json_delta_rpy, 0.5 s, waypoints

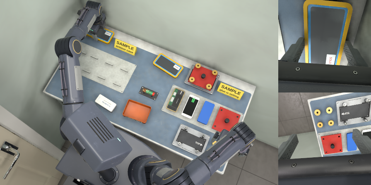R 301 -385 258, 0 0 -100, 0 100 0, 110. L 600 461 23, 0 0 -100, 100 8 0, 79. Base. Camera -88 -221 1603, 29 19 -94, 50 -87 -2

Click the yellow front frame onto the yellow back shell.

{"right": {"position": {"x": 0.1, "y": 0.0, "z": -0.1}, "rotation": {"roll": 0.0, "pitch": -0.1, "yaw": 0.0}}, "left": {"position": {"x": -0.2, "y": -0.1, "z": 5.2}, "rotation": {"roll": 0.0, "pitch": -0.1, "yaw": 0.0}, "grip": 0.71}}
